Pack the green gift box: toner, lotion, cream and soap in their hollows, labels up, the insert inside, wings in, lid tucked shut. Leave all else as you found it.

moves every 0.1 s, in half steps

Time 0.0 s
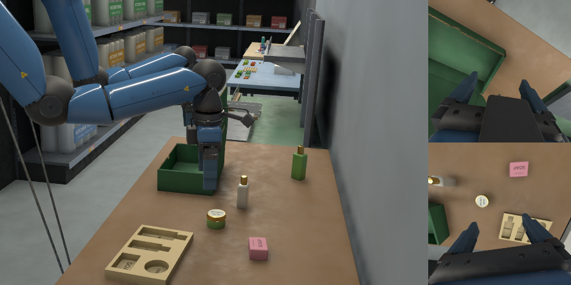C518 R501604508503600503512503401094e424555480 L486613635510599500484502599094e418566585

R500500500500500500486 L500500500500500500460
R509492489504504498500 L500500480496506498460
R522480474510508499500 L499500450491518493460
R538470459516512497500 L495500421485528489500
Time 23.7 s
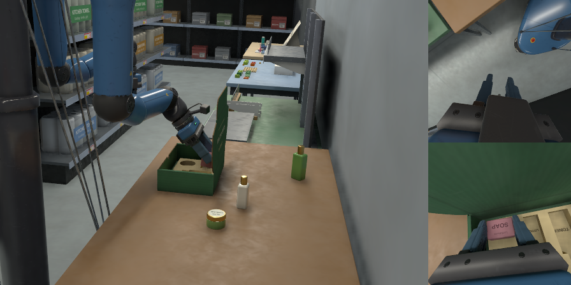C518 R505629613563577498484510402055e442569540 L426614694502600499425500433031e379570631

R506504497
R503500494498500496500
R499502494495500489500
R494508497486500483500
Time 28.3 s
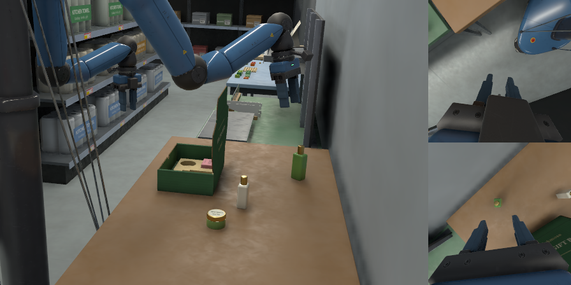C518 R564585610518598491438505422054e486555574 L426614694502600499425500433031e379570631

R552586501502516526500
R539590492508514521500
R528588484513512515500
R516578483513510511500
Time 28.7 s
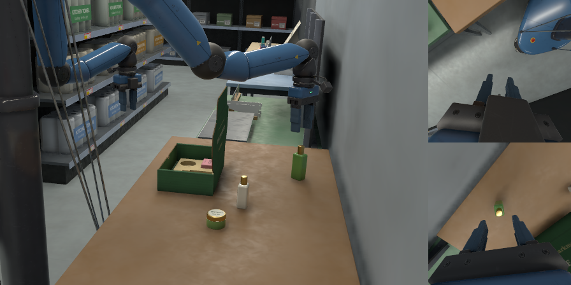C518 R572604607502600497430499429054e498547574 L426614694502600499425500433031e379570631

R509562487509508507500
R503536494
R500512498502502500500
R498502502
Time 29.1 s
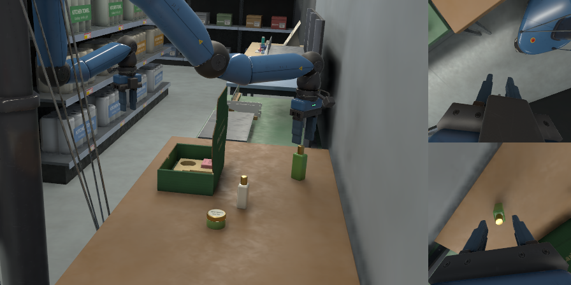C518 R573610605500600500428500431054e500546572 L426614694502600499425500433031e379570631

hold
hold
hold
hold
R498522502500502500500
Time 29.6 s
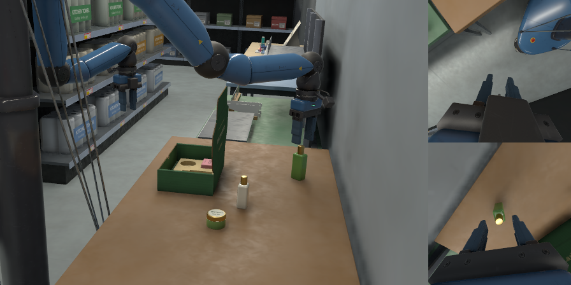C518 R573611606500600500428500431054e500546572 L426614694502600499425500433031e379570631

R497542506498506500500
R497550506
R500546504500502500500
R500544500
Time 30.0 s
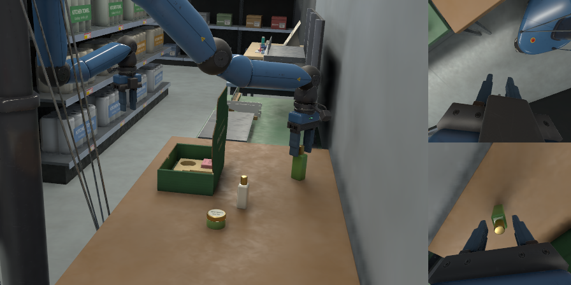C518 R572622607500600499426499433054e502544574 L426614694502600499425500433031e379570631

R500538500
R500522500
hold
hold
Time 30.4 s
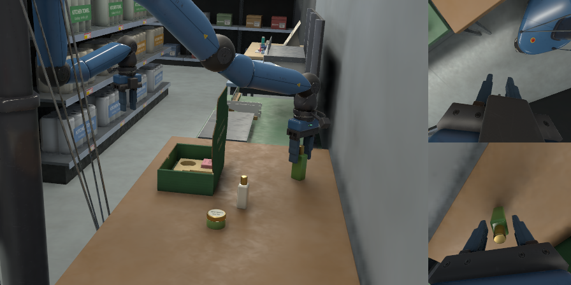C518 R572626607500600500426500433054e504542575 L426614694502600499425500433031e379570631

R498498500500500500471
hold
R500500500
hold
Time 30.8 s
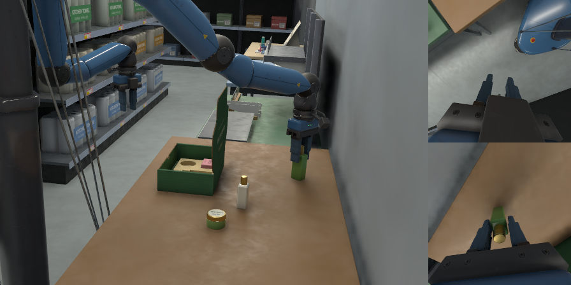C518 R572626607500600500426500433031e504542575 L426614694502600499425500433031e379570631

hold
hold
hold
R500500500500500500495
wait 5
R498478502
R495456510500506500500
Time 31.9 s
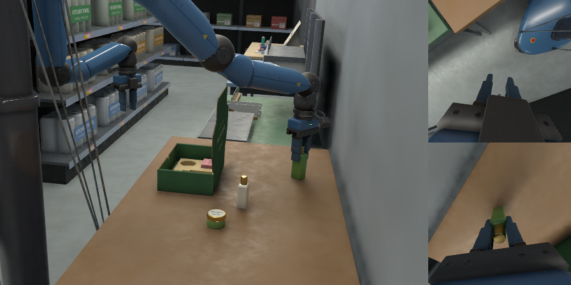C518 R572624607500600500426500433029e503543574 L426615694502600499425500433031e379570631

R487454529500528500500
R475460548498554500500
R463474569498572502500
R454486582498578502500
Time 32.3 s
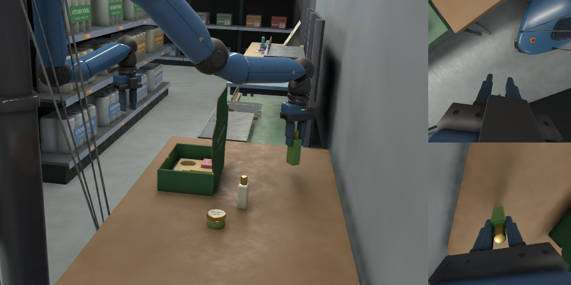C518 R567616617500600499407499464029e499544578 L426614694502600499425500433031e379570631

R450494588498580502500
R448498588498578502500
R444500585496576502500
R442500583496576502500
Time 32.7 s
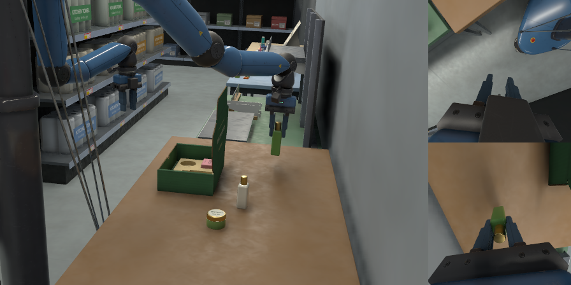C518 R556616636497600497403498522029e497540589 L426614694502600499425500433031e379570631

R438498581496574502500
R435496578494574503500
R427496572491574505500
R421494567491574505500
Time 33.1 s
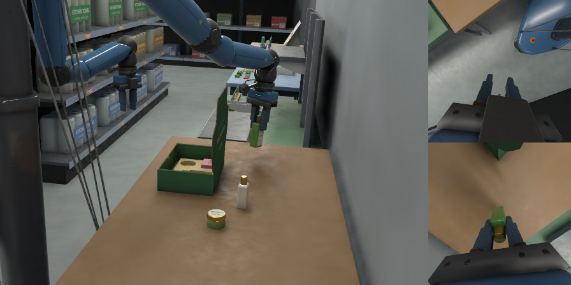C518 R541615654493600494430499571029e494532601 L426614694502600499425500433031e379570631

R414494558491570505500
R411494552491564507500
R407498546491558505500
R406500541494554501500
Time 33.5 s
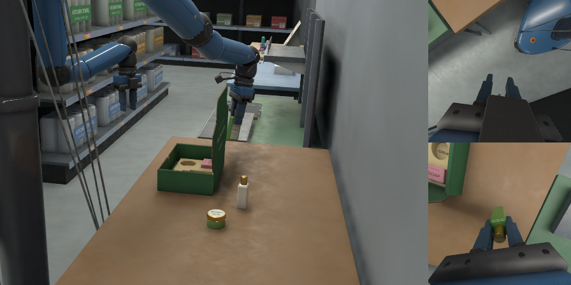C518 R522614666486599493472503596029e487531608 L426614694502600499425500433031e379570631

R405504531494548497500
R403504525497542494500
R402506517499538490500
R403506511501536488500
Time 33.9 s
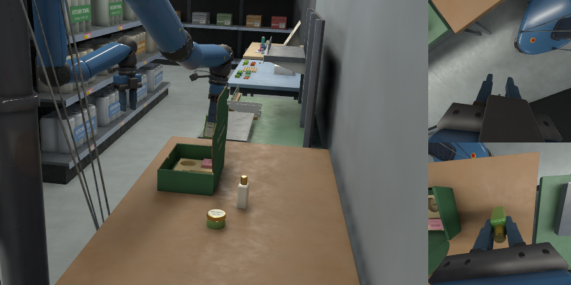C518 R500616672489599495505506600029e473543605 L426615694502600499425500433031e379570631

R409506504503534488500
R418506500503532488500
R432508498503526488500
R446506497503520490500
